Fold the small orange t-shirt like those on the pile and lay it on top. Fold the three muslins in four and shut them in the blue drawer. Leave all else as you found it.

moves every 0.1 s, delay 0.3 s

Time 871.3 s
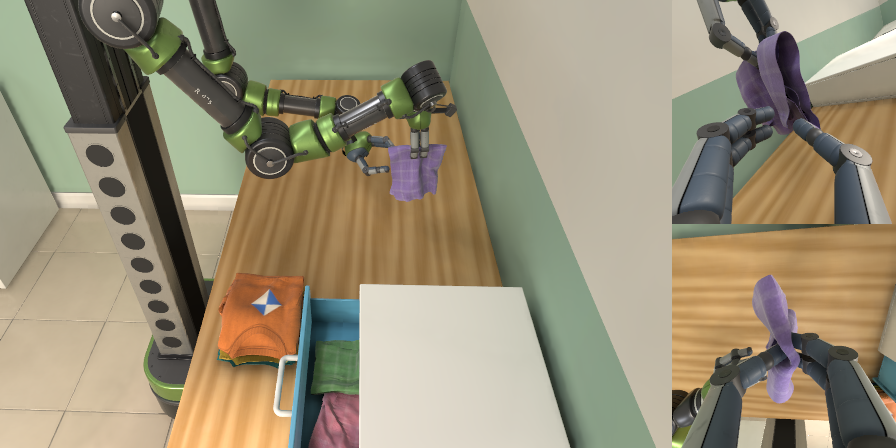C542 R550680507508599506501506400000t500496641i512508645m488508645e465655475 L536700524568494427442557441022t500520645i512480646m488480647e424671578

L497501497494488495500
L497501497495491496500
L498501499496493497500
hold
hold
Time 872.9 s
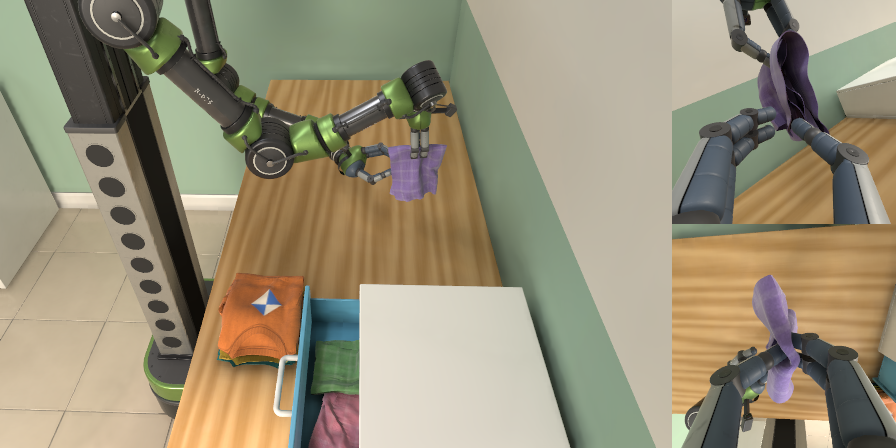C542 R550680507508599506501506400000t500496641i512508645m488508645e465655476 L537700521583477449466552422016t500517645i512483646m488483646e418671578

L509497494t500495500i500503501m500503501
L505498496499498499500i500504500m500504500
L501499497498496498500t500495500i500504500m500505500
L499499499498496498500t500495500i500505500m500506500
L499500500t500495500i500505500m500505500
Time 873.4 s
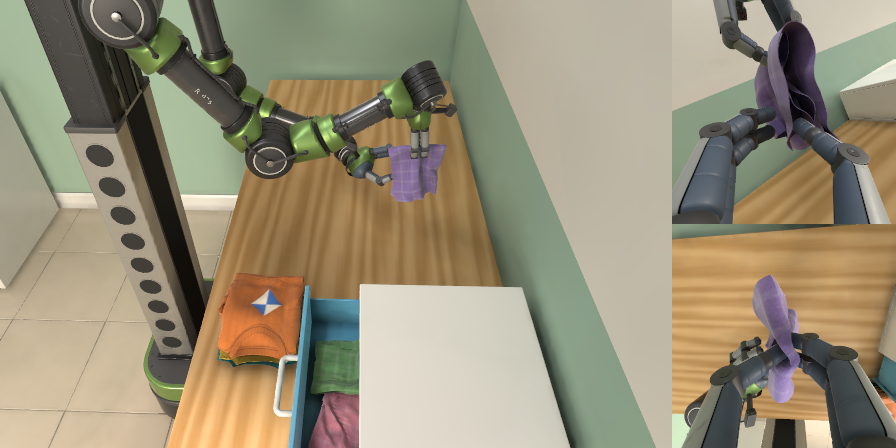C542 R550680507508599506501506400000t500496641i512508645m488508645e465655476 L542699517583477449466552422017t500518646i512483646m488484647e424671577

Lt500495500i500505500m500505500
Lt500495500i500505500m500506500
Lt500495500i500505500m500505500
Lt500495500i500505500m500506500
Lt500494500i500505500m500506500
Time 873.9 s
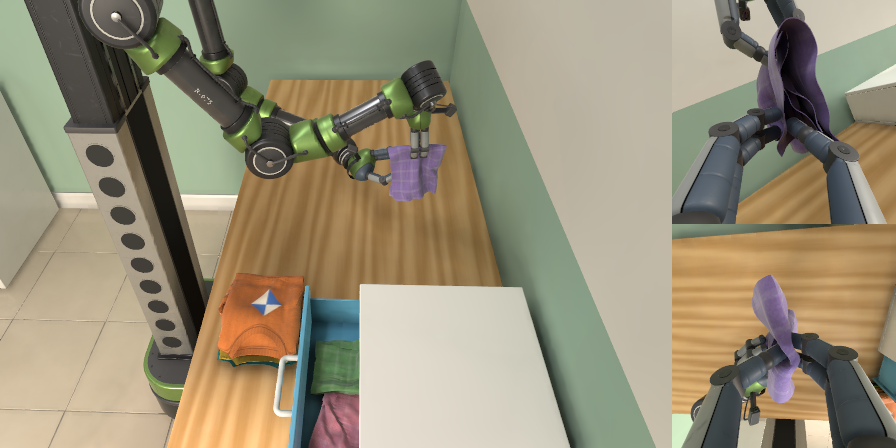C542 R550680507508599506501506400000t500496641i512508645m488508645e465655475 L543699517584474453470551419002t500510646i512490647m488491647e424671577

Li500506499m500506499
Lt500493497i500505498m500506497
Lt500483491i500513494m500514493
Lt500475485i500519490m500521489
Lt500474484i500521489m500523488
hold
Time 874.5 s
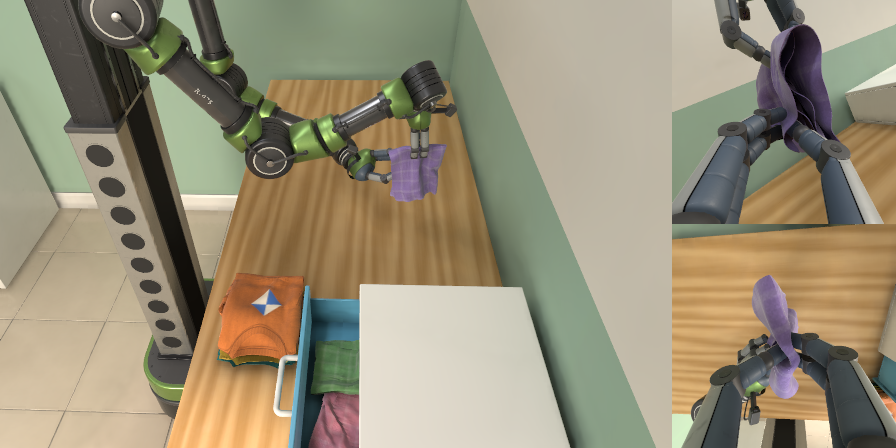C542 R550680507508599506501506400000t500496641i512508645m488508645e465655475 L543699517584474453470551419000t500506647i512494648m488495649e424671577

Li500519490
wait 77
L498499500501499500500
L498498501504499500500
L497497502508498500500
L496496503511498501500
L495495503515497501500
L495494504518496501500
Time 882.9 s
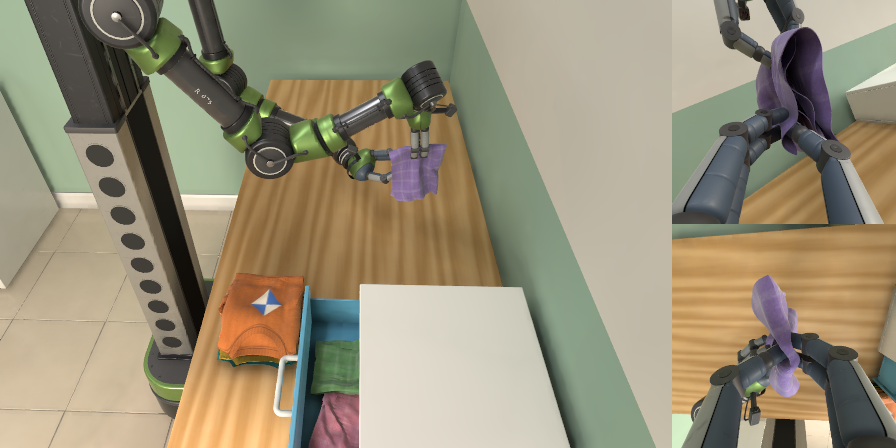C542 R550680507508599506501506400000t500496641i512508645m488508645e465655475 L543699517585475453471552420000t500504646i512497647m488496648e423671577

L495494504519495501500
L495493505520495501500
L495493505520495501500
L495492505520496501500
L494492504520496501500
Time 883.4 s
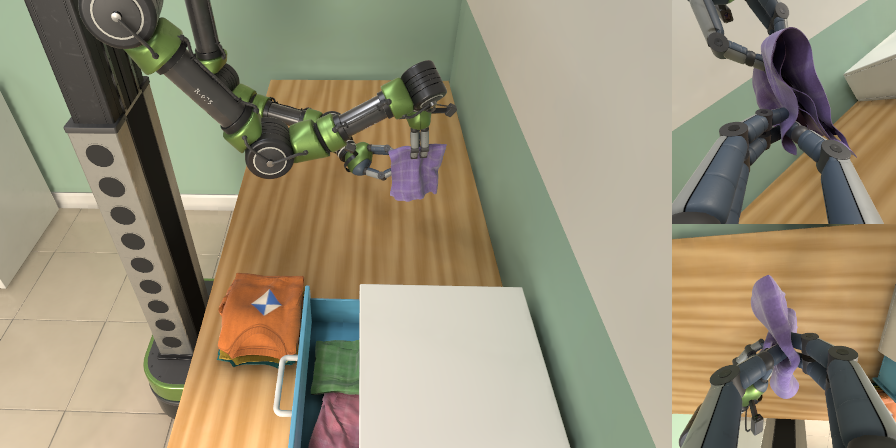C542 R550680507508599506501506400000t500496641i512508645m488508645e465655475 L542698518587486452473568431000t500504646i512497647m488496648e417671579

L495492504520496501500
L495492504520496501500
L495492504520496500500
L494491505521497500500
L494490504521497500500
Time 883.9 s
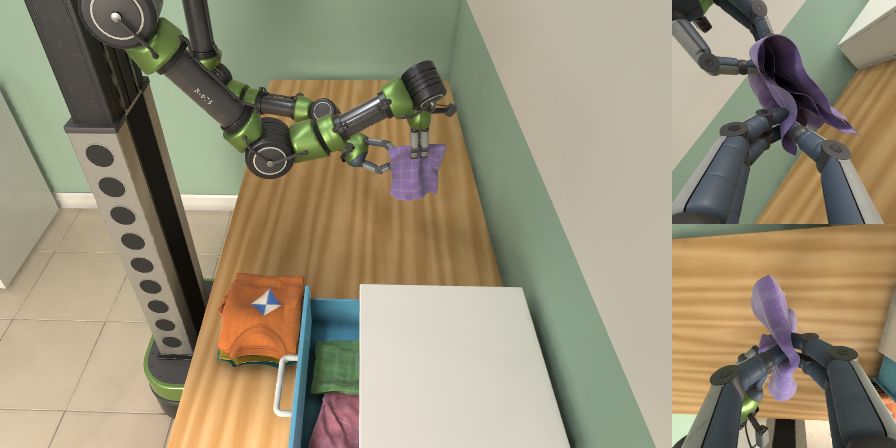C542 R550680507508599506501506400000t500496641i512508645m488508645e465655475 L540695520590501455475584452000t500504646i512497647m488496648e412671580

L495489504521497500500
L495489503520497499500
L495489503520497499500
L494489504520497499500
L494489503519498500500
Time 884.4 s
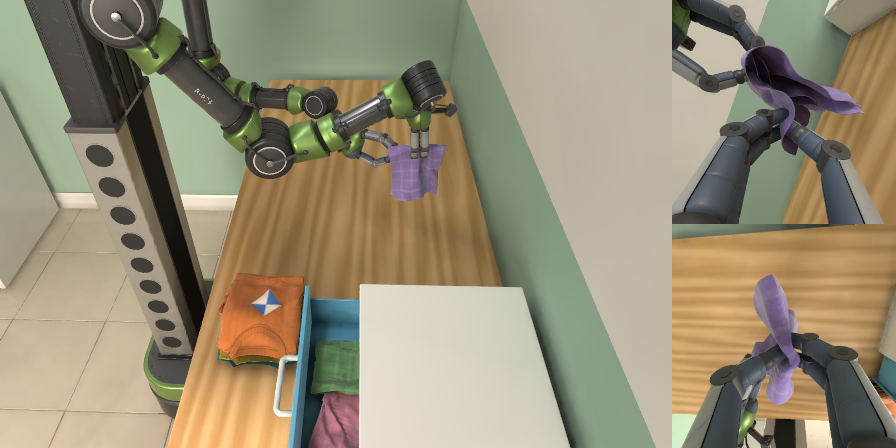C542 R550680507508599506501506400000t500496641i512508645m488508645e465655476 L538692522591514462476595478000t500503646i512497647m488496648e411671581

L495490503517498500500
L496492502513498500500
Ri500487494 L497495501509499500500
R499500498t500504498i500495497m500494497 L498496501505499500500
R499499496t500488503i500509501m500509501
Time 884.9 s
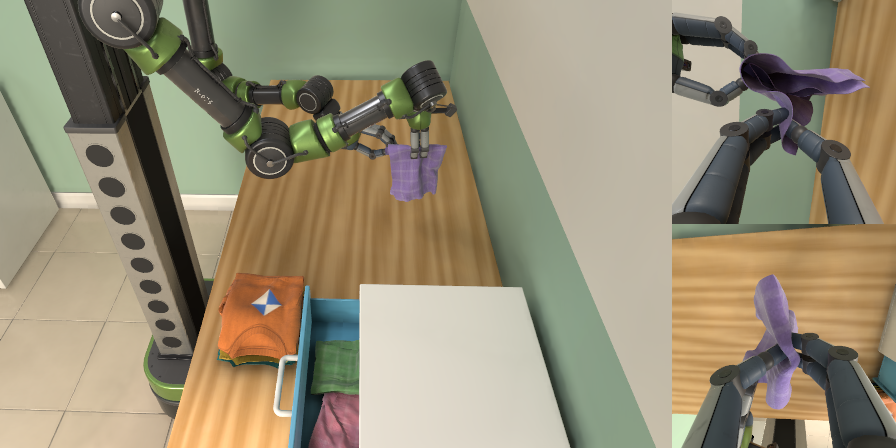C542 R550680507508599506501506400000t500496641i512508645m488508645e465655476 L536688523593522470478597504000t500503645i512497647m488496648e413671581

R499499495t500476504i500519501m500519501
R499499495t500474504i500521502m500521502
R498499495t500483502i500514501m500514501
R498500495t500494501
R498499495t500499500
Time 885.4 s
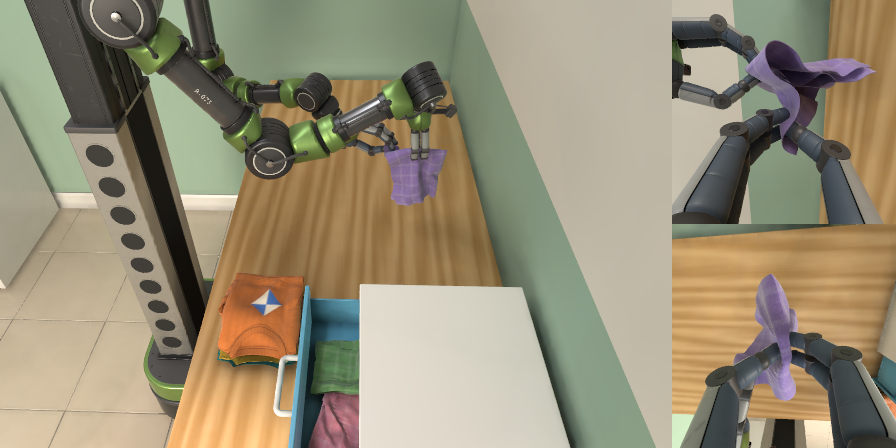C542 R550680506508599506501506400010t500487643i512514645m488514646e465655475 L535687524593525473478597511000t500503645i512497647m488496648e414671580

R499499495
R499497495 L500498502502501499500
R499496494 L501496505504501499500
R499492491 L503491511508502499500
R499489488 L505486515511503499500
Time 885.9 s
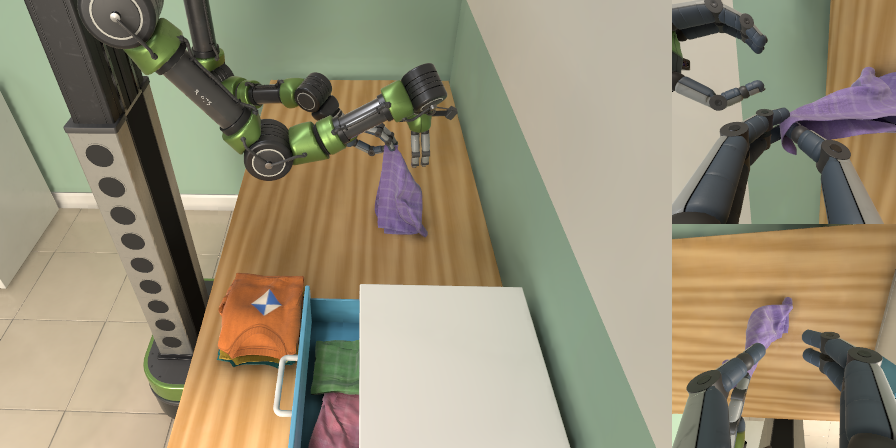C542 R550680504508599506501506400040t500471645i512528646m488528647e465655474 L535687524593525473478597511000t500503645i512497647m488496648e414671580

R499487485 L508482518515504499500
R498488484500500499500 L510480518518505499500
R496492484501499496500 L512478514520505499500
R494496484502499491500 L514477510520505499500
R491499483503499488500 L515476507520506499500
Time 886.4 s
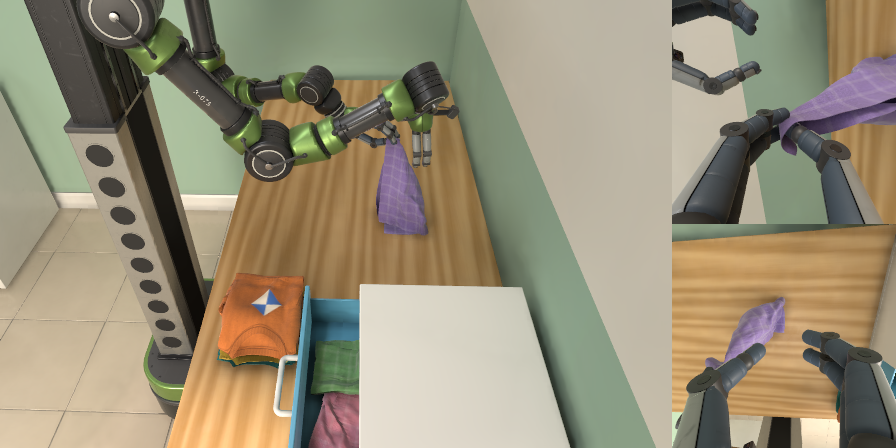C542 R550677500508599506501506400040t500471645i512528646m488528647e466655473 L537683528592527472480595523000t500503645i512497647m488496648e415671580

R489500483503499486500 L515476506520506499500
R488501483504499486500 L515476506521506499500
R488502484504498485500 L515476506521506499500
R488503484504499485500 L515476505520506499500
R488503485504499485500 L514477505520506499500
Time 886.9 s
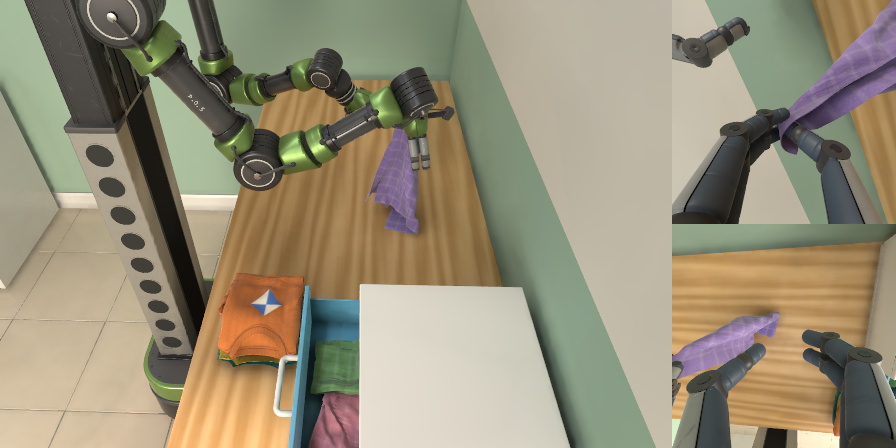C542 R548676493520598509503509400040t500471645i512528646m488528647e459659469 L543674533590533473484585551000t500503645i512497647m488496648e423671575

R488503487504499486500 L513478505520506499500
R488504490504499486500 L512479504520506499500
R489504492503498485500 L511480503520505499500
R491505495503497484500 L510482503518505499500
R492505497501495483500 L508483503516504500500
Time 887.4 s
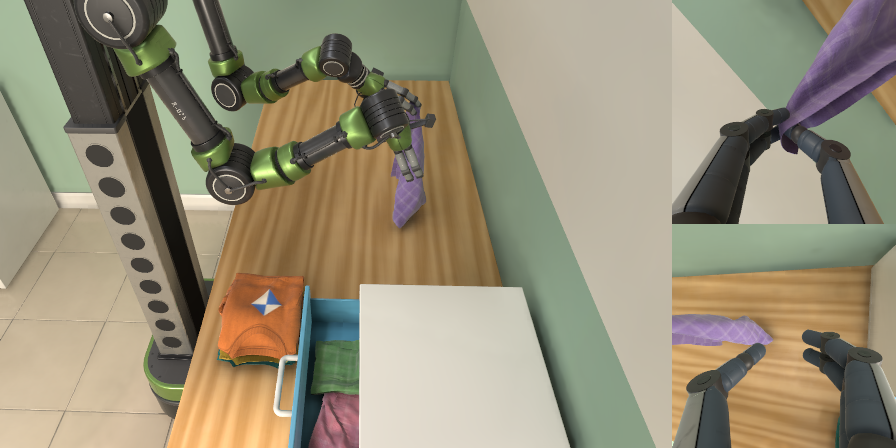C542 R545677487538591515507513401040t500471645i512528646m488528647e445665466 L549666535589539475490568572000t500503645i512497647m488496648e433669571

R493506499499492483500 L508484503513503501500
R493506500498491482500 L507485502511502501500
R493508501497490482500 L508485502510501501500
R492509503497490482500 L507486501509501501500
R492510504497490482500 L507485501509501502500
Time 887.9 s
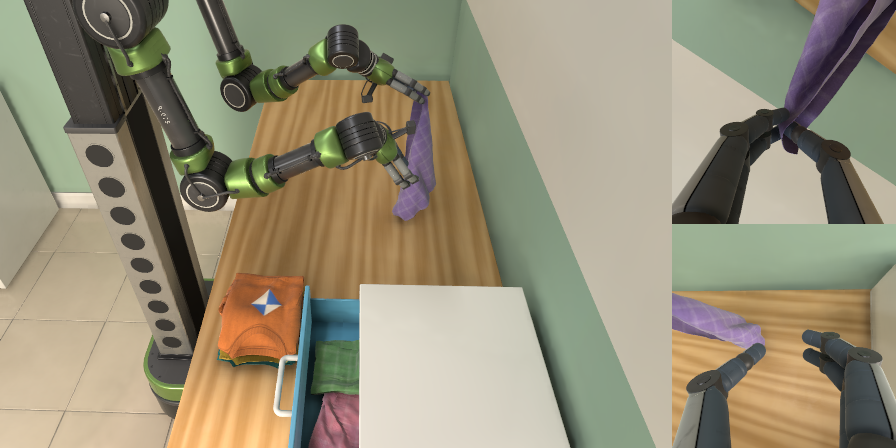C542 R541679485558579521516513402040t500471645i512528646m488528647e432669466 L554658536587545480497546589000t500503645i512497647m488496648e440667567

R492511505497489482500 L507486501509502502500
R493512506497489482500 L507486500509502502500
R493513508497490482500 L507487500510502502500
R492514509497490482500 L506487499510502501500
R491515510497490482500 L506488499510502501500
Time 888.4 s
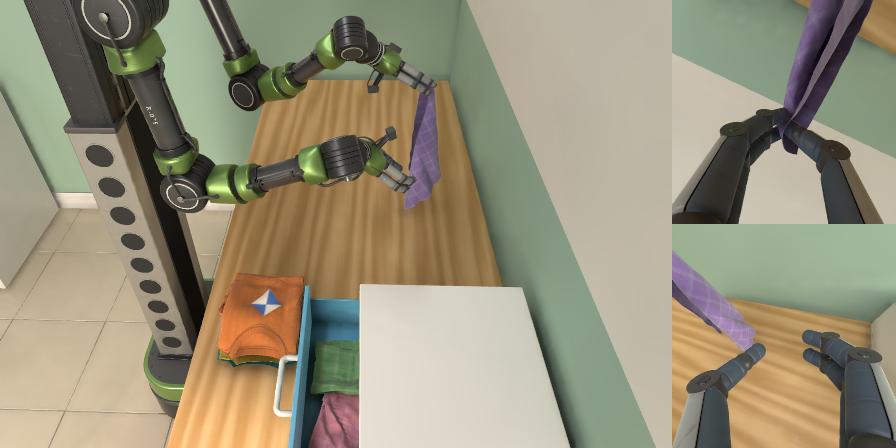C542 R539682486573562527533503406040t500471645i512528646m488528647e421671467 L558652536585550484498533594000t500503645i512497647m488496648e446665563

R491516511497489482500 L505489498509502501500
R492516513497489481500 L505490498509502502500
R492517514497490481500 L505490498509501502500
R492518516497490482500 L504491498510502502500
R492518517497490482500 L503492497510502502500
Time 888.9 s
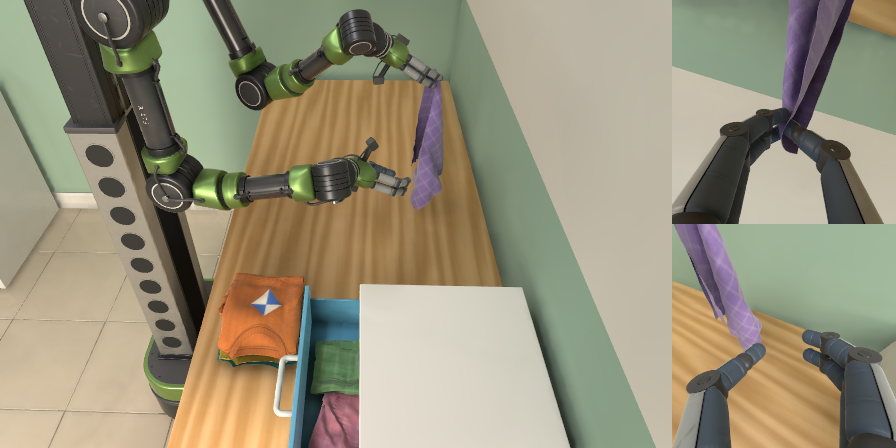C542 R536688490582544537546489412040t500471645i512528646m488528647e414671468 L561647536584553489500519598000t500503645i512497647m488496648e451662560

R492517517497490483500 L502493497509502501500
R492516516498491485500 L501494497508501501500
R494512513498494489500 L501496498506501501500
R495508509499496493500 L500496499
R497504505499498496500
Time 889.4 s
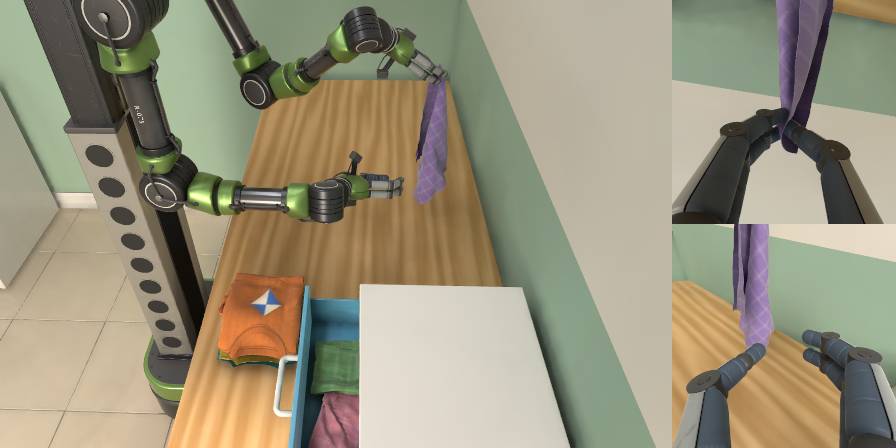C542 R534695496585523548553472420040t500471645i512528646m488528647e410671469 L563644535582557494503506600000t500503645i512497647m488496648e455660556

R498501503 L499499501501500500500
hold
hold
hold
hold
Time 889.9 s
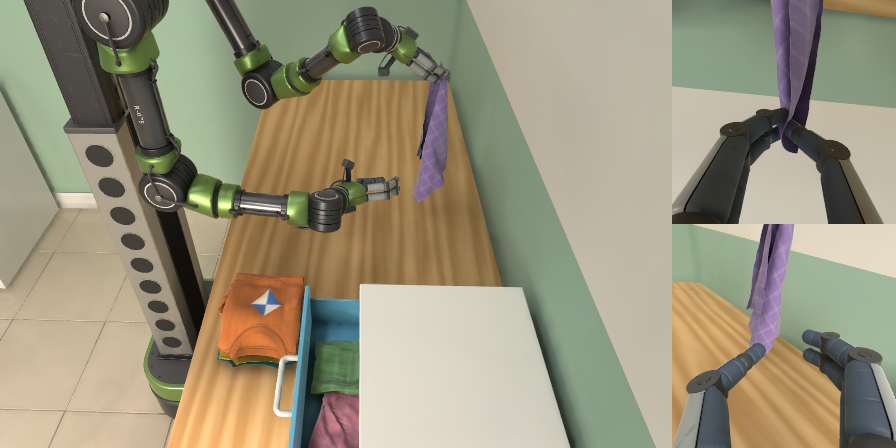C542 R532699500584515553554464424040t500471645i512528646m488528647e410671469 L563643534581558497503501600000t500503645i512497647m488496648e456659555

hold
L498499501
hold
hold
hold
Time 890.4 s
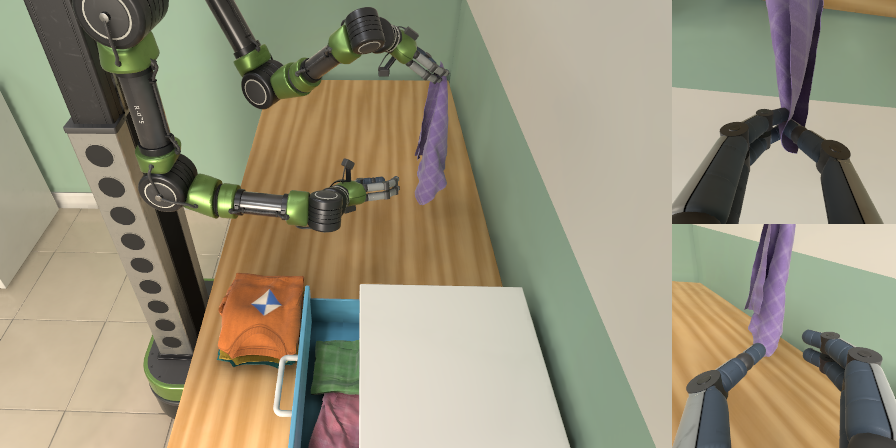C542 R532699500584515553554464424040t500471645i512528646m488528647e410671469 L563643534581558497503500600000t500503645i512497647m488496648e456659555

hold
hold
hold
hold
hold
